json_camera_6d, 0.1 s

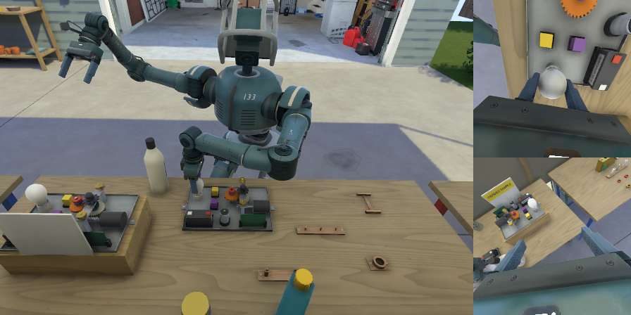R -561 -281 893, -31 94 -11, -91 -26 31, 110. L -149 102 953, -2 80 61, -10 60 -79, 49. Base. Camera 743, 2 -79 -61
{"right": {"position": [-0.561, -0.281, 0.893], "rotation": [-0.267, -0.197, -0.943, -0.913, -0.261, 0.313], "gripper": 0.110}, "left": {"position": [-0.149, 0.102, 0.953], "rotation": [0.994, 0.076, -0.073, -0.104, 0.601, -0.792], "gripper": 0.049}, "base": [0.000, 0.000, 0.000]}

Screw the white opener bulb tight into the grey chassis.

{"right": {"position": [-0.561, -0.281, 0.893], "rotation": [-0.267, -0.197, -0.943, -0.913, -0.261, 0.313], "gripper": 0.110}, "left": {"position": [-0.149, 0.101, 0.954], "rotation": [0.985, 0.118, -0.127, -0.172, 0.594, -0.786], "gripper": 0.046}, "base": [0.000, 0.000, 0.000]}
